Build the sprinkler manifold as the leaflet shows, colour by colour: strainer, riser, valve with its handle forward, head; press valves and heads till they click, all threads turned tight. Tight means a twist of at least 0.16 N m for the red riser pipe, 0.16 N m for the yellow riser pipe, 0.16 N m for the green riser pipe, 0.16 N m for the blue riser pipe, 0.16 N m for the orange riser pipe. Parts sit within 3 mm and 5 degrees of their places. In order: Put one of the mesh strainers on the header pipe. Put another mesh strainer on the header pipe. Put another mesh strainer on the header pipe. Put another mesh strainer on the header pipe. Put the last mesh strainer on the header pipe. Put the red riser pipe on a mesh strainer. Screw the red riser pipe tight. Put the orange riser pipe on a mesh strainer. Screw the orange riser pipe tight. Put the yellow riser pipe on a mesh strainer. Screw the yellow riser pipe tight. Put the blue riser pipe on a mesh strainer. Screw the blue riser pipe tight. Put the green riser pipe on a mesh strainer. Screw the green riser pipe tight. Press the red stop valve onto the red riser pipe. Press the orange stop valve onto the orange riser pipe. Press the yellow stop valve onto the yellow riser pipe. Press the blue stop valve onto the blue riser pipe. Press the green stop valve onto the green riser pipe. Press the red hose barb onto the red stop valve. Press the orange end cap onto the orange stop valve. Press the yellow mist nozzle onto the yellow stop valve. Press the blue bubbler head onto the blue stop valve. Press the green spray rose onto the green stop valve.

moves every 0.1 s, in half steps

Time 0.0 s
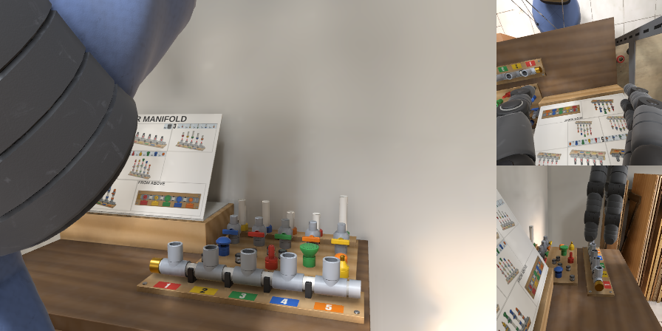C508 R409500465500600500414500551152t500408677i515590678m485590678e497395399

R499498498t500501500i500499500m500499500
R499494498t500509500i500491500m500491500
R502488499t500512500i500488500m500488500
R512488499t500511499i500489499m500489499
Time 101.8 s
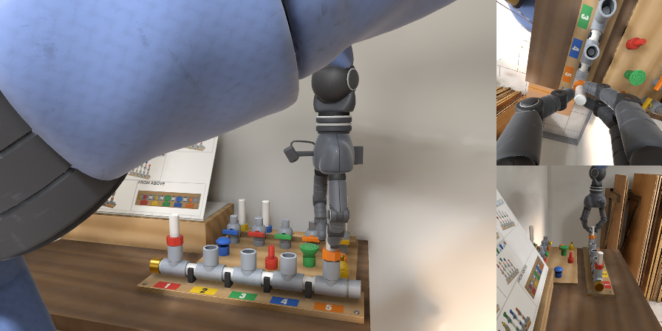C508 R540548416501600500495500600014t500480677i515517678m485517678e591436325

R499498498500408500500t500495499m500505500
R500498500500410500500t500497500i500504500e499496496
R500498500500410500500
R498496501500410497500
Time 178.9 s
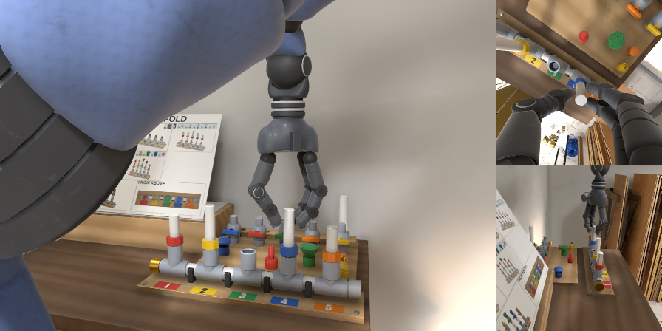C508 R520542422500600500597500523021t500477676i515521678m485521678e574412337

hold
Ri500499500m500499500
Rt500505500i500495500m500495500
R497498500500502500500i500495500e513518500
R497498500500504500500t500505500i500494500m500495500e518526501
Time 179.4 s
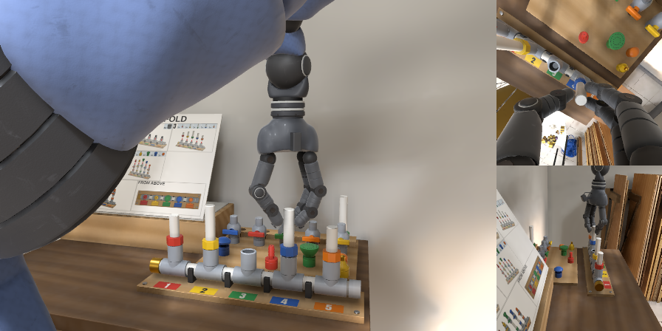C508 R520542422500600500597500523014t500481677i515518678m485518678e575413337

Rt500505500i500494500m500495500e520528503
R497496500500502500500t500502500i500494500m500495500
R497498500500504500500t500499500i500494500m500500499
Rt500506498i500496498m500496498
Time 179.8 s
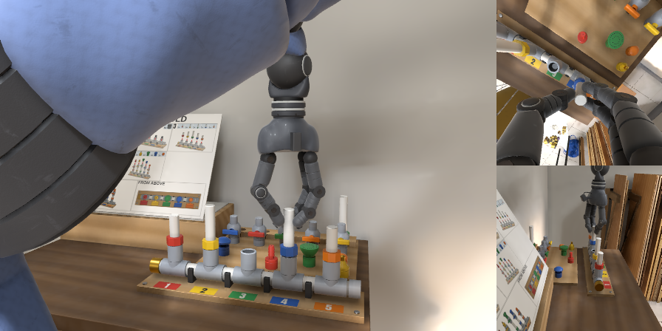C508 R520542422500600500598500520010t500482677i515513679m485515679e577416338

R496498498500502500500t500514494i500492495m500491496
R496498498500526500500t500518492i500489494m500487495
R496496501500564500500t500514494i500490495m500490496
R497496502500586500500i500490496
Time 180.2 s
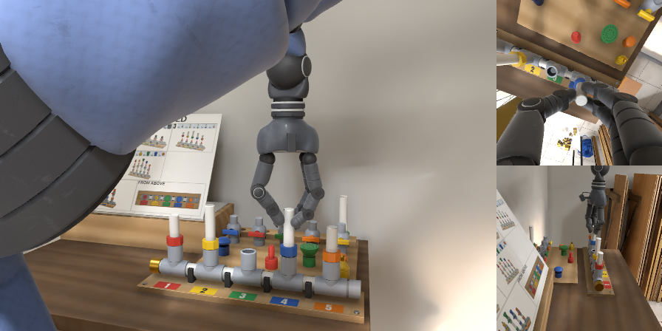C508 R520542422500600500600500496006t500484676i515512678m485514677e578417338

R498496501500592500500t500515494i500489496m500489496e507514500
R498496501500594500500t500517492i500487494m500487495
R498496501500594500500t500518492i500486494m500486495e509514498
R498496501500592500500
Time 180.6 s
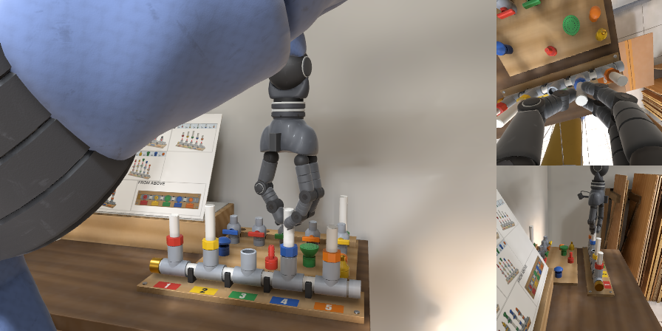C508 R520542423500600500573500432006t500485676i515512678m485514677e580420338

R498496501500592500500e510512497
R500496500500592500500
R499496498500592500500e509512496
R499496498502590499500e506506495
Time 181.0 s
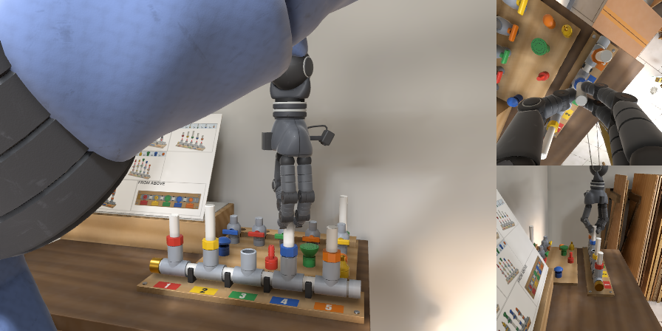C508 R521542423500600500511500401005t500485676i515512678m485514678e581422338

R499496498502590499500e501496494
R499496498500592500500
R499496498500592500500e506508495
R499496498501592502500
